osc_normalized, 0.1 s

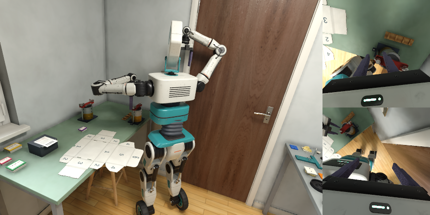R 221 -190 1343, 0 0 -100, 0 -100 0, 128. L 349 195 961, -1 0 -100, 93 -37 -1, 50. Base. Camera -1032 683 1566, 81 -46 -38, -46 -88 9

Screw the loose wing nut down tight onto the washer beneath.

[0.000, 0.000, 0.000, 0.000, 0.000, 0.000, -1.00, -0.008, -0.038, -0.001, 0.000, 0.000, 0.000, 0.21, 0.000, 0.000, 0.000]
